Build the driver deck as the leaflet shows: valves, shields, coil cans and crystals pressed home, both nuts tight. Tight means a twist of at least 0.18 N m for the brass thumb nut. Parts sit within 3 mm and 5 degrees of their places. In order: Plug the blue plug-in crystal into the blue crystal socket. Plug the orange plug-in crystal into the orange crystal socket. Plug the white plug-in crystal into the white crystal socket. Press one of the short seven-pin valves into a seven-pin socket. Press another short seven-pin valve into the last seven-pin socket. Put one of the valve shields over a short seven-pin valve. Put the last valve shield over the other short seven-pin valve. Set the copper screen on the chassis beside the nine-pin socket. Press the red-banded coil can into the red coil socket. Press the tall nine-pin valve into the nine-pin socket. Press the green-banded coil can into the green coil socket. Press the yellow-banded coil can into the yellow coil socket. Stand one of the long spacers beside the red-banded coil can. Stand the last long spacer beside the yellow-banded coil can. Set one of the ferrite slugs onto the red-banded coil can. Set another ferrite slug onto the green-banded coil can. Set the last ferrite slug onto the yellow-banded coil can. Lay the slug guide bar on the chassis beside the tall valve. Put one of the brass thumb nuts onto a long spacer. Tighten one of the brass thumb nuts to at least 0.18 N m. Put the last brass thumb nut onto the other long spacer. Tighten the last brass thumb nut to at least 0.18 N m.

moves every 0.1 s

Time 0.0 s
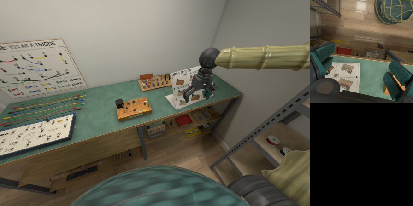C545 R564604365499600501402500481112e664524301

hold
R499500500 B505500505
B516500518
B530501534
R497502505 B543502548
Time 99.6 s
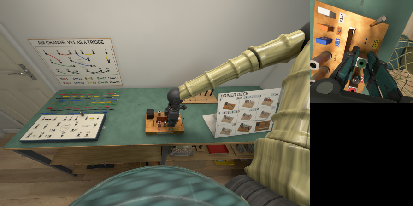C545 R531646352500600500502500400028e628519339

R500498499500500500500
R500499500
R500498500
R499491500
R500482501
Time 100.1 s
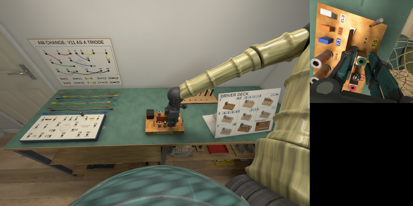C545 R531644352500600500502500400029e628518338

R501472505e511491486
R504466511e515491482
R509469525e515494484
R513476538499500500505e513501489
R516485545e510504494
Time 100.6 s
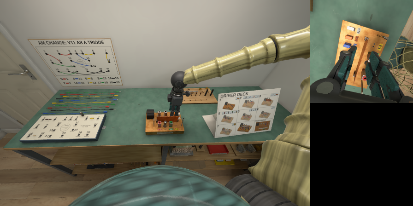C545 R536628365499600500502500400034e636514330

R518492547e506506498
R518497548e503508503
R518501547e500509506
R517504548501500499500e497509508
R517506548e495510510
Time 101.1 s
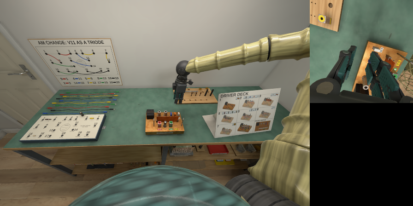C545 R545627389499600499502499400034e637519331

R517508547e494511512
R518511546e493511513
R517515546e491513515
R516519545e489515516
R514523540e489517517
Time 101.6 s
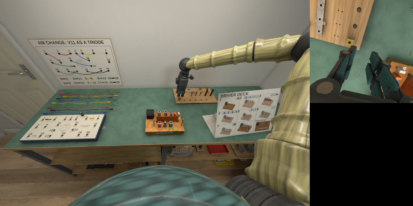C545 R555634414500600499502499400034e633526339

R512526533501501499500e489517516
R508523521
R503519510
R500509503
hold
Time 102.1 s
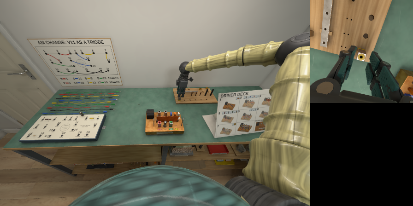C545 R559645425500600499501499400034e629532345

R499500499
hold
R499501500
R499508500
R499515500501499501500
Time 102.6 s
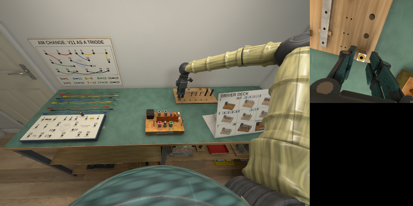C545 R559647425500600500501500400034e629533345

R499518499
R499516499
R499510499e502508502
Re503505500
hold
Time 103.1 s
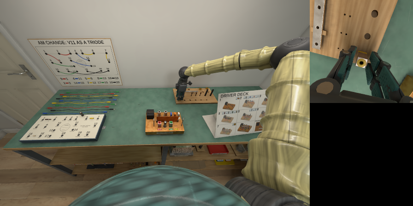C545 R558653424500600500502500400034e629537347

R499499500500500501467
hold
R500500500
hold
R500498499
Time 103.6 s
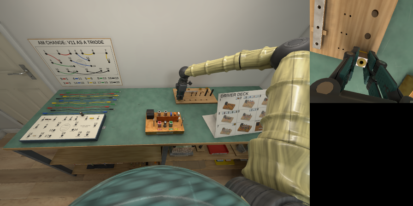C545 R558653425499600500502500400021e629537347

R499490499
R499479497
R496467486
R493461475e513479482
R491460465e515479479
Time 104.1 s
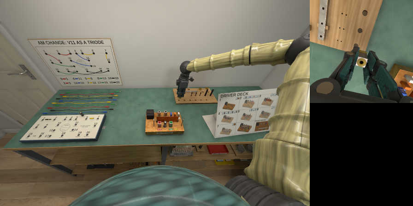C545 R557639417499600501502501400021e633530341

R490464459e515481478
R489469456e515483478
R488472454e513484479
R488475451e513486479
R488479449e512488480
